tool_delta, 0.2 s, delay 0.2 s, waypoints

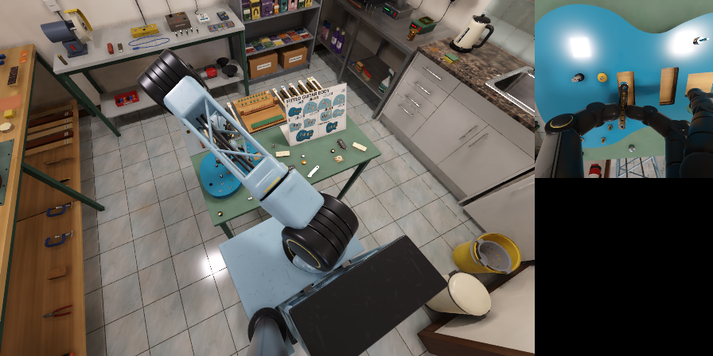R -209 1018 683, 3 100 1, 94 -3 33, 6, tips 0 -17 158, 30 108 169, 0 12 160, -30 108 169. Camera 1118, 0 87 49, 100 0 0

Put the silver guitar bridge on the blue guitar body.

R502465516501501486494t500502498i500500500m500497499r500501499
